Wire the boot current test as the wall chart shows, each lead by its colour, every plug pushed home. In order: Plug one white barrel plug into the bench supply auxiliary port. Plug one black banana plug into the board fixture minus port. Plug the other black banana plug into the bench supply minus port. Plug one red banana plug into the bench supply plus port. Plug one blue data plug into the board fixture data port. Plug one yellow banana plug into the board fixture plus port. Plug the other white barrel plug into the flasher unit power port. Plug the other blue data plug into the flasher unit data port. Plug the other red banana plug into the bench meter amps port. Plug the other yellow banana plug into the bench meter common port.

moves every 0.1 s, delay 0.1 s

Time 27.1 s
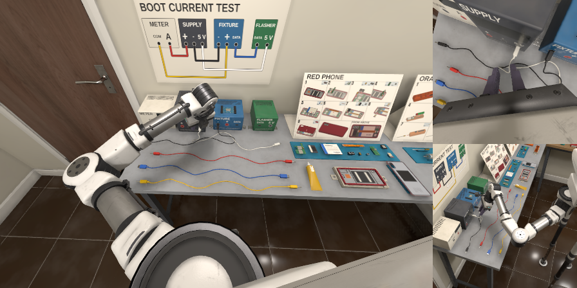C549 R477625383477590537583498555024e424590301

R458504502500480501500e494498492
R458504501500480500500e493487492
R458503502500480500500e494484494
R458503502500481500500e495490494
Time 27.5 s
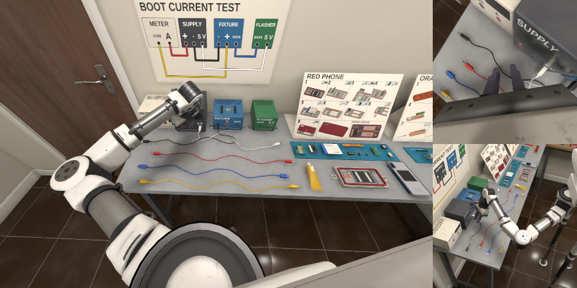C549 R459627384467590529564499577024e421588298

R459504501500481500500
R459504501500480500500
R459505501500480501500
R459506500499480501500e500500500
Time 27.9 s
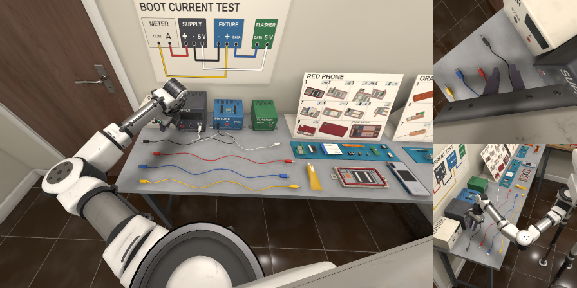C549 R442629385460590518539499592024e419586295

R460507499500481500500
R462508498500481500500
R464510496500482500500
R470511495500484501500e500503499
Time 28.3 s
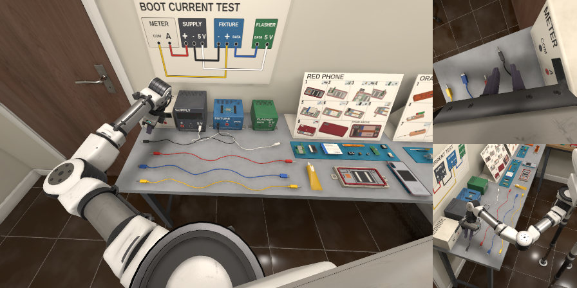C549 R425632384457590505511500599024e419587295

R477510495500488501500e500501500
R487506497500493500500
hold
hold
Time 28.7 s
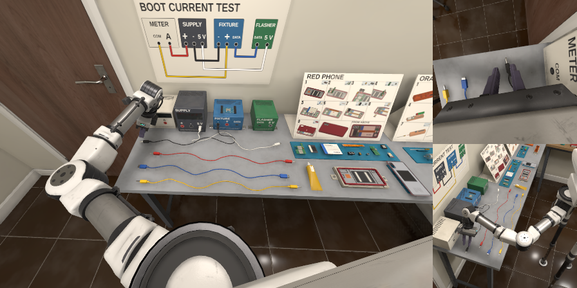C549 R417636383457590498496500600024e419589295

hold
hold
R499510501
R499520502501500500500
R499526502
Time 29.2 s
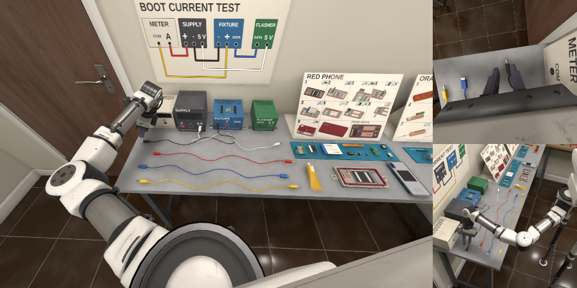C549 R417637383456590498496500600024e419590295

R499524502501501500500
R500521501
R499516500e500505498
R500509500
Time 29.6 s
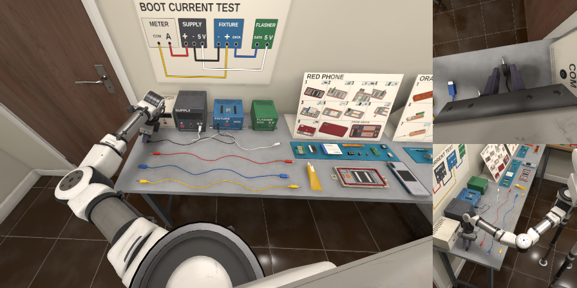C549 R416648384457590500497499600024e420596294

hold
hold
R500500500
R500500500500500500476
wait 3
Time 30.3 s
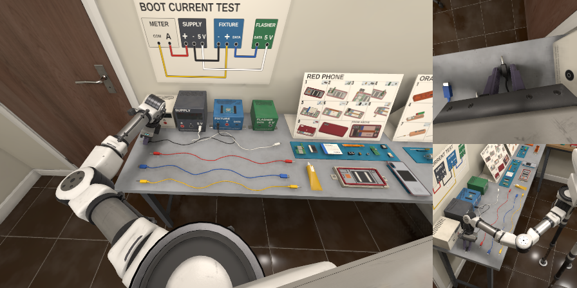C549 R416649384457590500497499600024e420596294

hold
hold
hold
hold
R499492496500502500500
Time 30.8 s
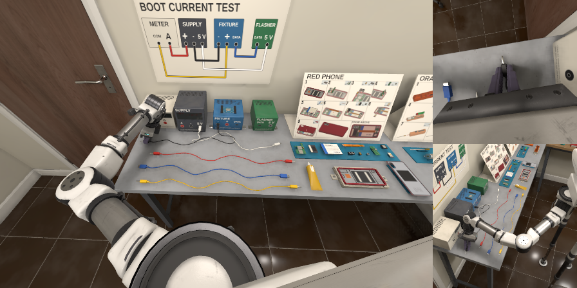C549 R416649384457590500497499600011e420596294

R500483492500505500500
R502478489500510500500
R505478489500516500500
R510479491500519500500e488489480
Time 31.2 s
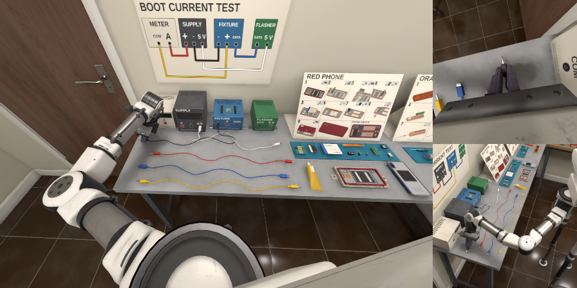C549 R417642380457590505508498600011e417594290

R515481492499519500500e490488483
R521486494499520500500e493492487
R524491496499520500500e495495490
R527496498499519499500e497498493
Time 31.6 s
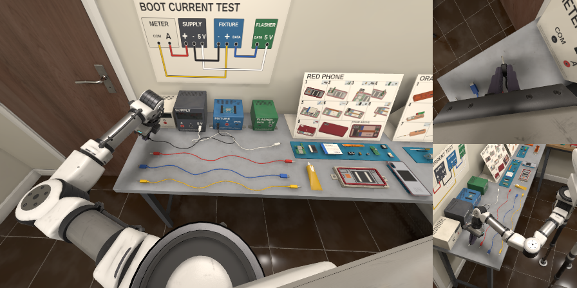C549 R424635377459590517536499593011e413589283

R528499500500519499500e498500495
R529500501500519500500
R529501501500520500500
R529501501500520500500
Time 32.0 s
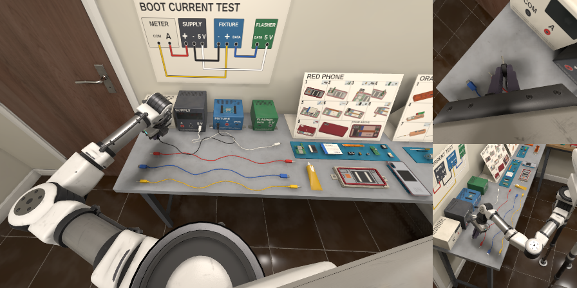C549 R438634377467590529564499577011e412589280

R528501501500519500500
R528501501500519500500e500498500
R529502500499520500500e499497499
R529501500500520500500
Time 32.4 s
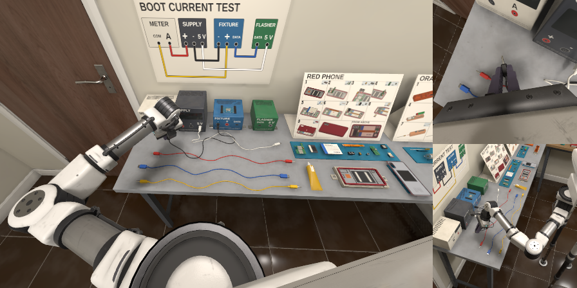C549 R448635377474590536581500559011e412590280

R529501501500519500500
R529502502500519500500
R529503504500520500500
R527505507500520500500e503500507
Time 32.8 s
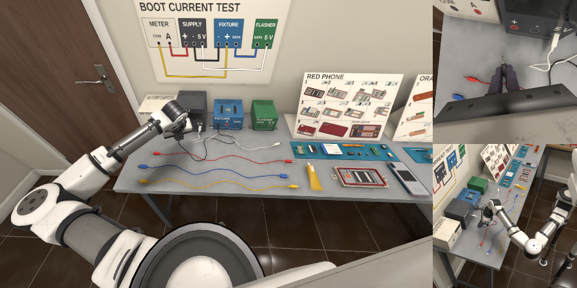C549 R461635377485590542594500533011e412590281

R524508511500519500500e504500509
R515510517500519500500
R507511522500519499500
R502507523500513499500
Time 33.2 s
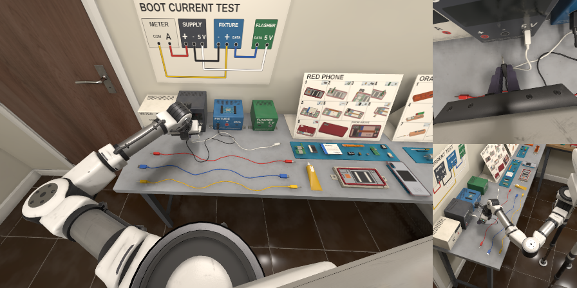C549 R469639383498590544600500505011e414591284

R501503520500506500500
R501501512
hold
hold
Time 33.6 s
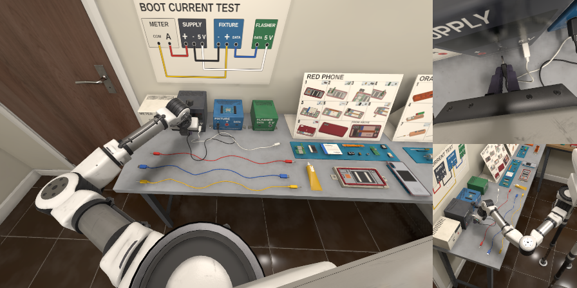C549 R470641390502590544600500496011e416592288

hold
R502500503500500499500
R504500507500500498500
R503500508
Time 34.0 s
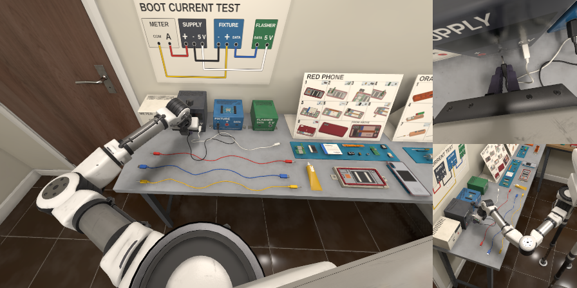C549 R470640391503590544600499496011e416592289

R501500506
R500499505
R500499504
R500500504
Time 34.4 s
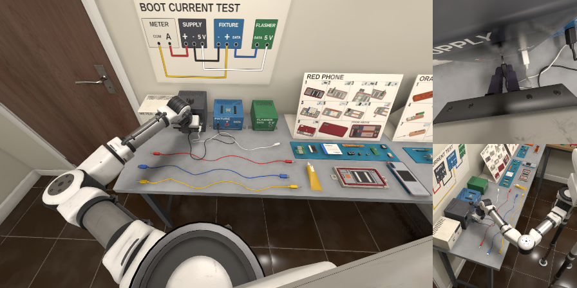C549 R471640393503590544600498496011e418593291

R500500505
hold
hold
hold
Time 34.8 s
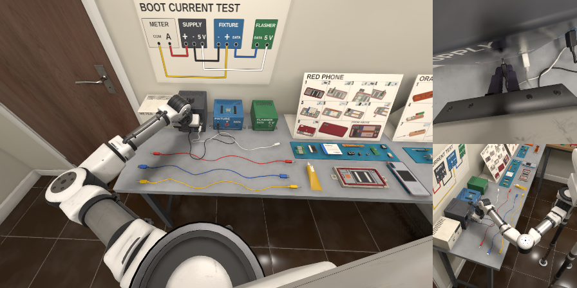C549 R471641394503590543600498496011e418593292

R500500504
R500500507e501497503
R500500509
R500500508
R500500509
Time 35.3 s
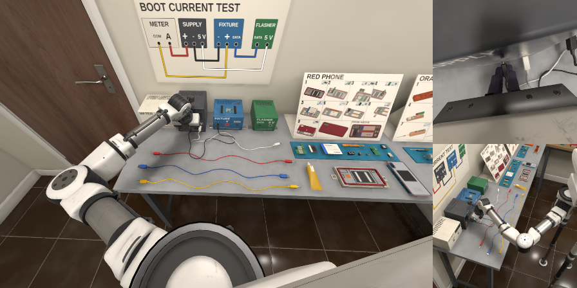C549 R471640396503590543600498496011e419592294

R500500510
R500500509
hold
hold
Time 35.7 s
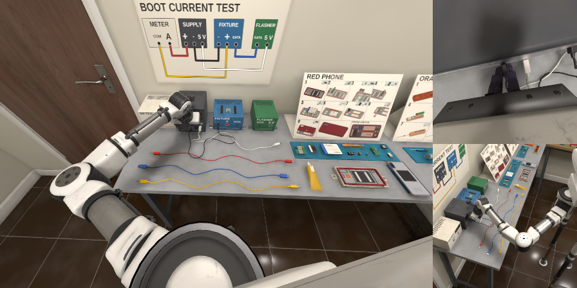C549 R471640398503590542600498496011e420592295

R500500502
R500500498
R500500497502500500500
hold
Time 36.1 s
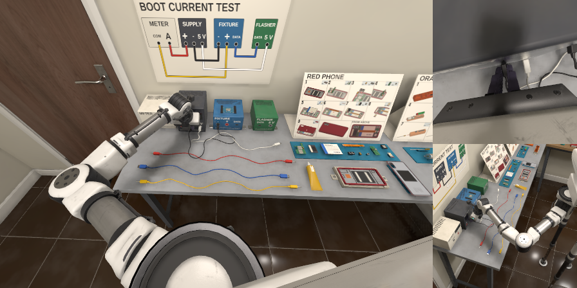C549 R471640397503589545600499496011e419592293

hold
R500500498499500500513
hold
hold
hold
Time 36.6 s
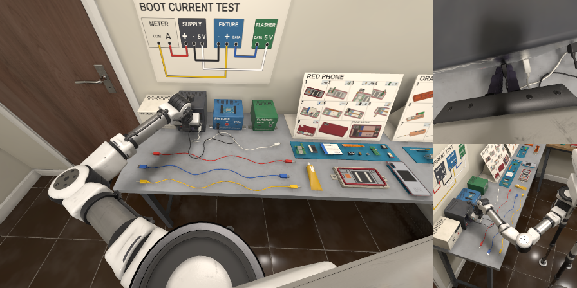C549 R471640397503589545600499496011e419592294

hold
hold
hold
hold
R500492493
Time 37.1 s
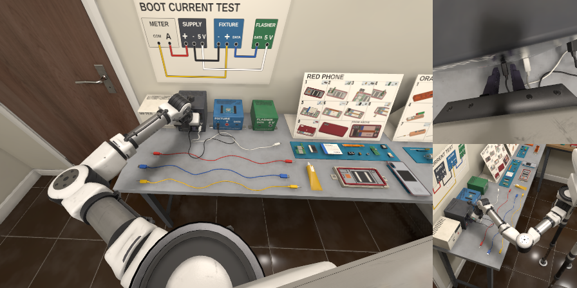C549 R471640397503590544600499496024e419592294

R500484486
R500475479500505500500e489487484
R502470475500510500500e488485481
R513470474500515500500e491486485
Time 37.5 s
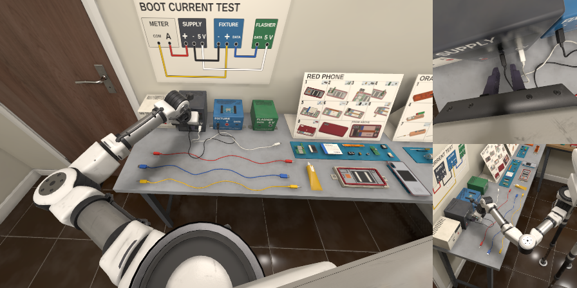C549 R471632390505590544600499491024e416589290

R527475475500518500500e495489492
R539486479499519500500e501495503
R546496484499518500500e505499511
R550501488500519500500e508501516
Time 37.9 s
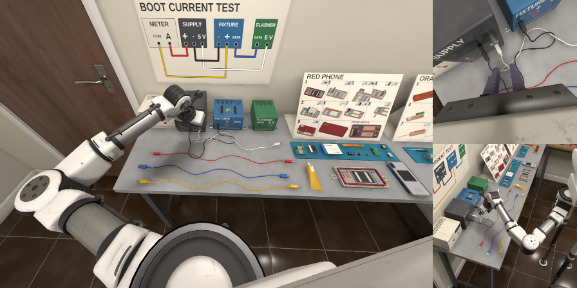C549 R483624380516590541594499467024e414585286

R550503489500519500500
R550503488500519500500
R550504488499518500500
R550504488500519500500e516501524
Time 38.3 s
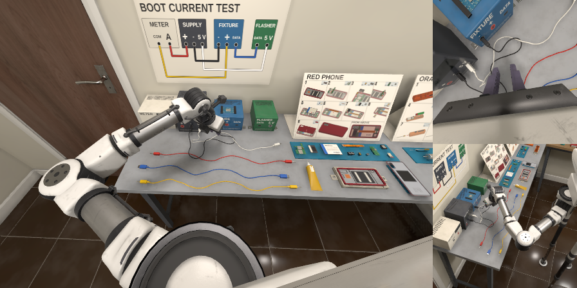C549 R504625375526590536582499442024e419586294

R550504489500519500500e518501525
R549503488500519500500e519501525
R549503488500518500500e522501526
R549504488500518500500e524503526
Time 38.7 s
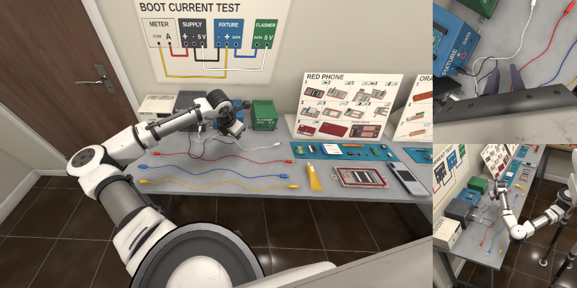C549 R525626369534590527563500422024e426586305

R550503488500519500500e527501527
R549504488500519500500e529503526
R549503488500519500500e530503525
R549503487500519499500e532501524
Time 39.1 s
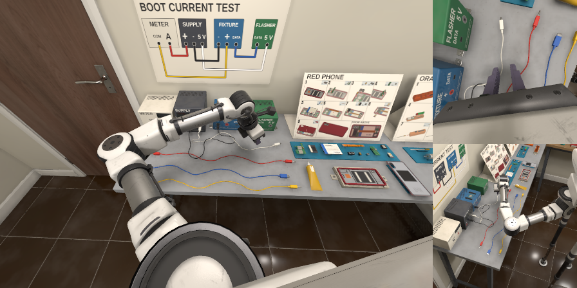C549 R546628364540590517539500408024e437587316

R548504488500518500500
R548505488500518500500
R547507487500518500500
R541509487500516499500
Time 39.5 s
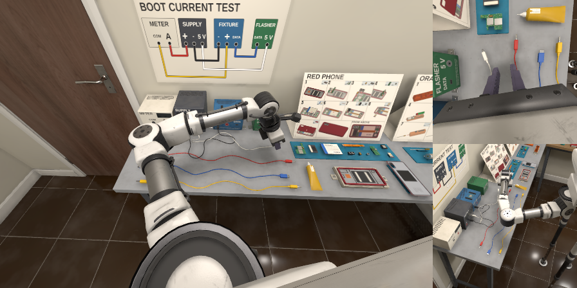C549 R567630358543590505513500401024e452588327

R535510488500514499500e530505512
R527510490500512500500e524503509
R521509492501509500500e518503506
R511506495500505500500
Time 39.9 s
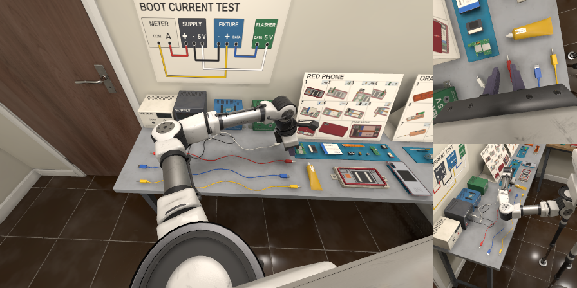C549 R580634353543590497493500400024e465590332

hold
R500500500
hold
R500502500
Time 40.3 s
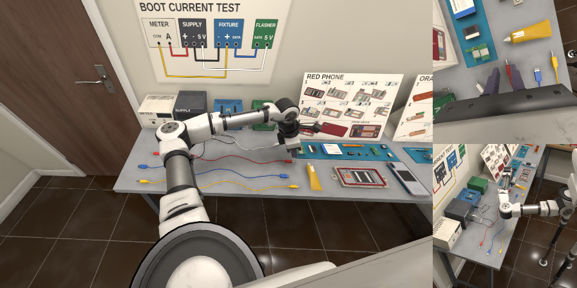C549 R582635352543590495490500401024e468591333

R499510499
R498519498500499499500
R498524498500498499500
R498524498499497500500e497511497
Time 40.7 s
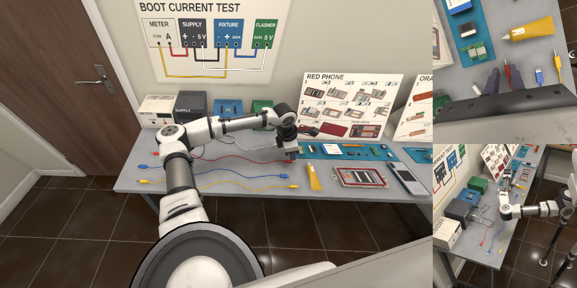C549 R582641352544590496491500400024e467594332

R499521499e499508498
R499516500e499507498
R500509500e500504499
hold
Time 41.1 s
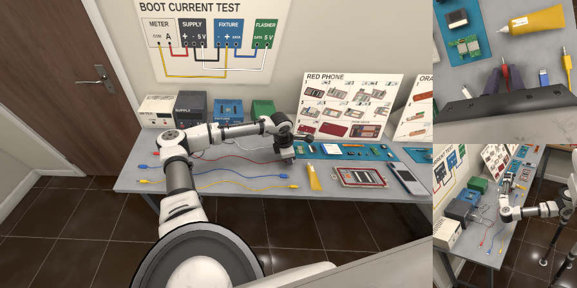C549 R582649351544590496493499400024e467598331

hold
hold
R500500500500500500476
hold
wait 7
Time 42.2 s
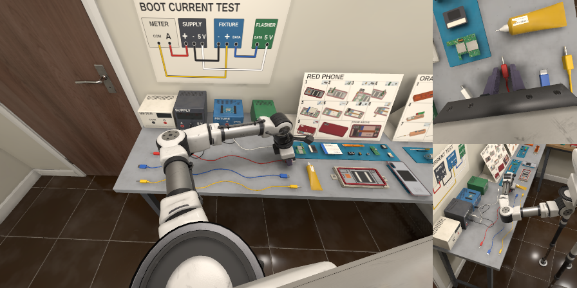C549 R582649351544590496493499400017e467598331

hold
hold
hold
R500490500500499500500
R498479500500497500500
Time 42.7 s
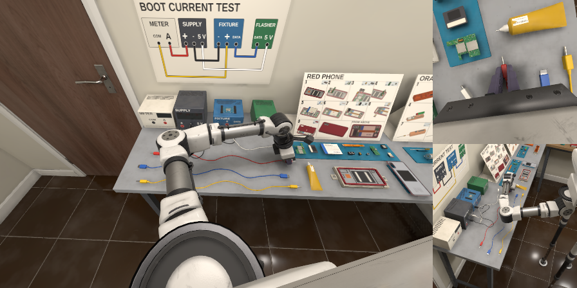C549 R582649351544590496493499400011e467598331

R491469502501493500500
R481466505501488500500e480482496
R466474508500484500500e469483490
R453485510499482500500
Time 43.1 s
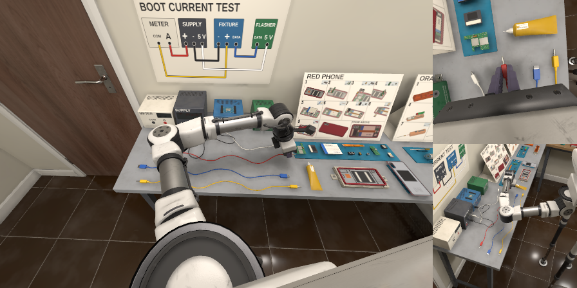C549 R576636353544590503506500400011e462593331

R446494512500481500500
R444499512500481500500e457501473
R444501511500482500500e459498471
R444501511500482500500
